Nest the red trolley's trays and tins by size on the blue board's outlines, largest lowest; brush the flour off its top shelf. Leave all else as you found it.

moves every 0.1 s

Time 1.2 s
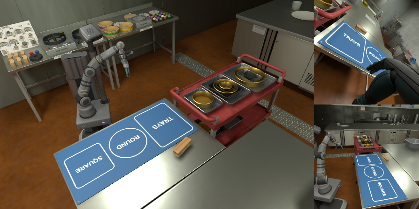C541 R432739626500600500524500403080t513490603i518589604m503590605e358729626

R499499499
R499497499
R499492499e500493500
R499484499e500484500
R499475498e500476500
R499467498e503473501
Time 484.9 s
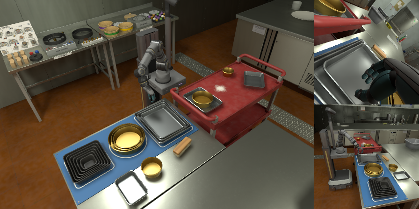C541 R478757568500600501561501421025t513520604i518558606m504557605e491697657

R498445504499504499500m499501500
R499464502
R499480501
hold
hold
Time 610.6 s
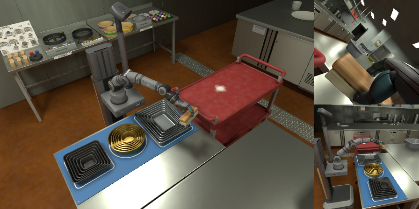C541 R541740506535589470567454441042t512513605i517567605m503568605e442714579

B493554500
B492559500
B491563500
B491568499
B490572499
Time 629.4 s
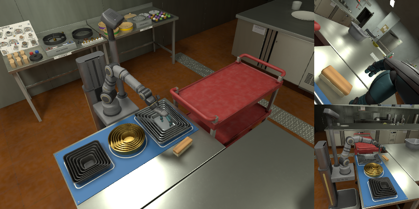C541 R504745494522596484567473431066t513500605i518578606m503579605e419695571

hold
hold
hold
hold
hold
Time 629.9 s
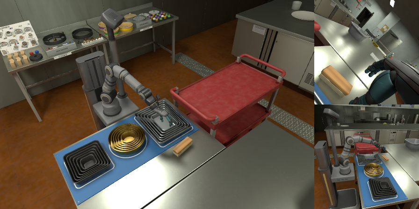C541 R504745494522596484567473431066t513500605i518578606m503579605e419695571

done
